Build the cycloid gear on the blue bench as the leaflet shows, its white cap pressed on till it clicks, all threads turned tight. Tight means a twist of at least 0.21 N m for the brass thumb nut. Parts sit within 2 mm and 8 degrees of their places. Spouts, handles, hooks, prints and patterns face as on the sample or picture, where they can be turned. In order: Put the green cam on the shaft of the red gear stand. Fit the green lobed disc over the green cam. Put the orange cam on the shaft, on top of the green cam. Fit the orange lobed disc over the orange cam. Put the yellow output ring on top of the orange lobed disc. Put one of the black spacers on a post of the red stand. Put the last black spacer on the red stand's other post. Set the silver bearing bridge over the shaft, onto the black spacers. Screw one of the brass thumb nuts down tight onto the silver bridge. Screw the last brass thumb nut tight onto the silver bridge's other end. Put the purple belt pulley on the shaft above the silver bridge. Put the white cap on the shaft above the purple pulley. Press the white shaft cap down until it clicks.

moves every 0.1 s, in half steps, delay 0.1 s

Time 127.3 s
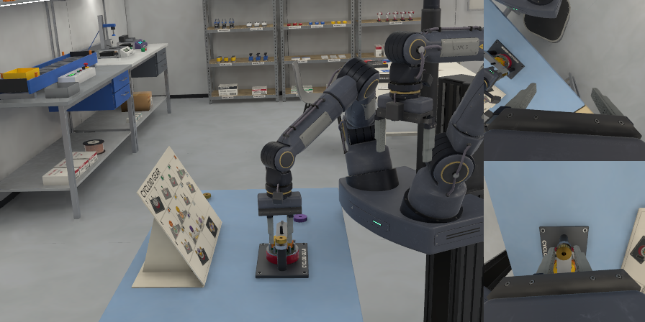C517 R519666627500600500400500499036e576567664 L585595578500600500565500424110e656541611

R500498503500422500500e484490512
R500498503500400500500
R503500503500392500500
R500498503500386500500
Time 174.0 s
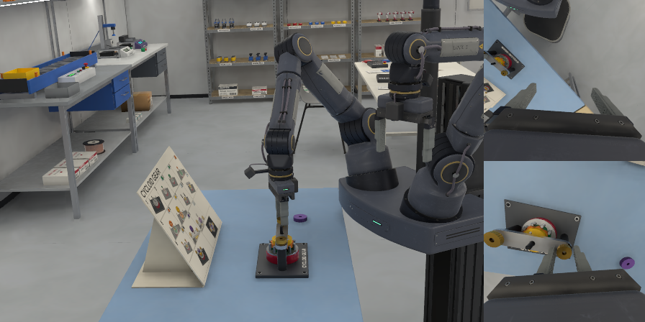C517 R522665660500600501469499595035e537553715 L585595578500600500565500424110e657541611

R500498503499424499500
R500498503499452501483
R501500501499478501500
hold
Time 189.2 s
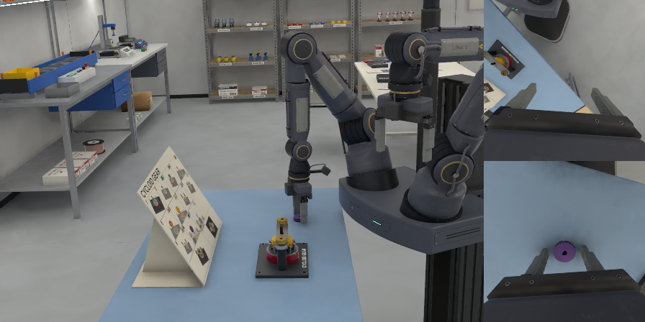C517 R539687716500600500522500402064e541550717 L585595578500600500565500424110e656541611

hold
hold
hold
hold
R501490501
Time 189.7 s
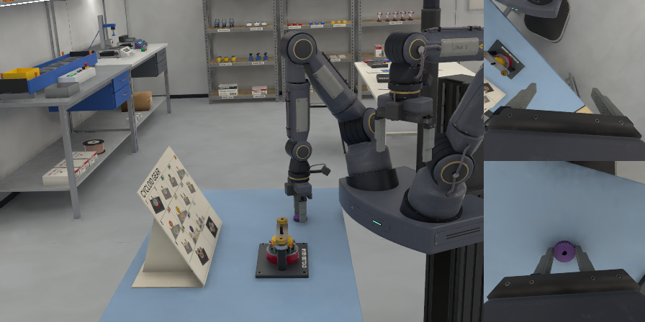C517 R539687716500600500522500402043e541550717 L585595578500600500565500424110e656541611

R501476499
R500458492500504500500
R496442483500510500500
R491434462500518500500
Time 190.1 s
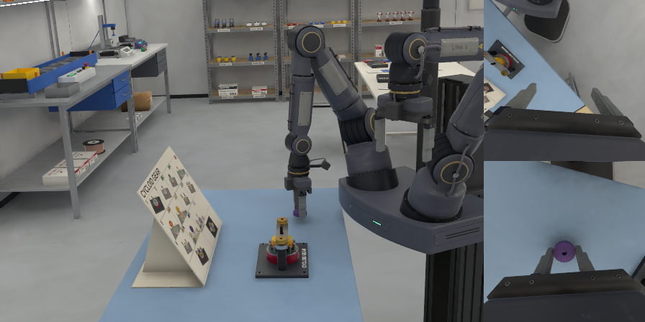C517 R539680715500600500520500402042e547546718 L585595578500600500565500424110e656541611

R485436440500528500500
R480444419500538500500
R475450403500546500500
R474456395500548500500
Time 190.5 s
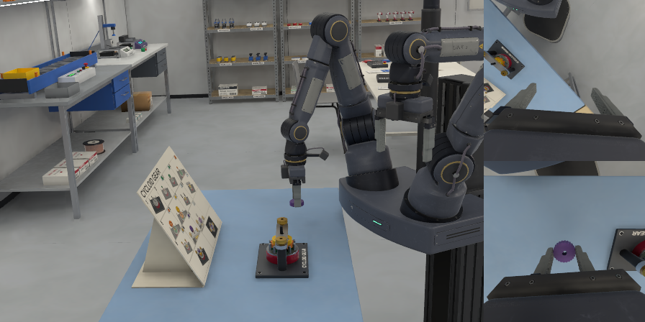C517 R535667700500600500496500400042e564538715 L585595578500600500565500424110e656541611

R474462395499550501500
R473462394499550501500
R474462395499550501500
R475464398497550500500e530524429
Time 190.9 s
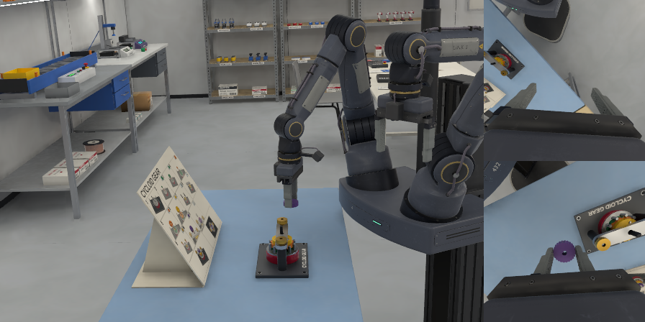C517 R529659677500600501460500409042e574540700 L585595578500600500565500424110e656541611

R475466398497548500500e524530430
R475472401500546500500e516534436
R478482412500544500500e507538442
R481500429499536501500
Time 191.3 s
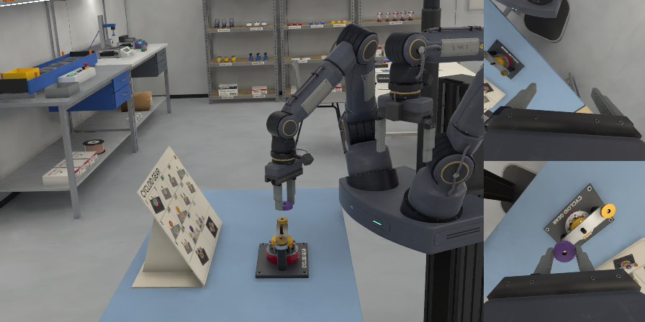C517 R524653657500600501433500426042e579546685 L585596578500600500565500424110e656541611

R485516445499528501500
R492528468497518500500
R495532487
R499522499500502500500
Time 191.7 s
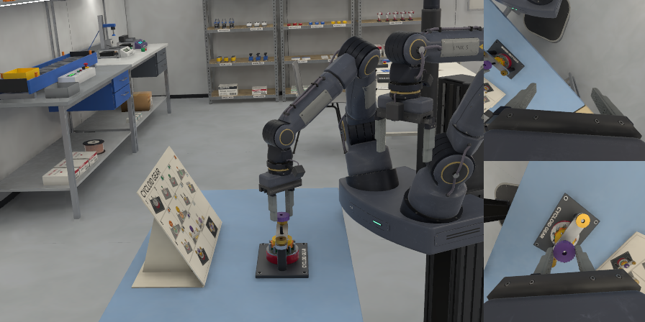C517 R521656644500600500418500443042e578554675 L585595578500600500565500424110e656541611

R501510501
R503504503
hold
hold
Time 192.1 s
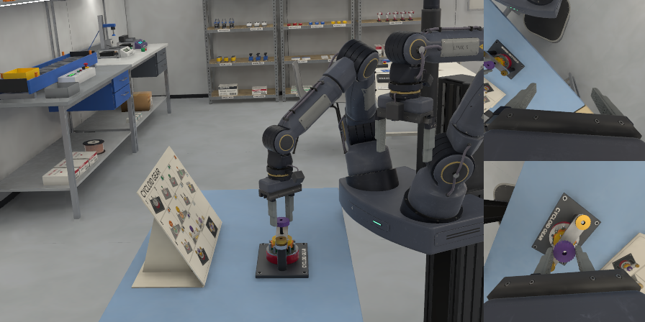C517 R521659643500600500418500443042e577555674 L585595578500600500565500424110e657541611

R500498503
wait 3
R500502503
R500506503
R503508503
R503508503
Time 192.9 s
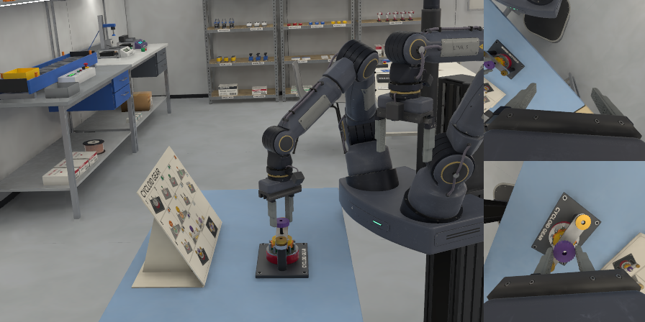C517 R520660643500600500418500443042e577556673 L585595578500600500565500424110e656541611

R500506503
R500504503
R501500501497500500500
hold
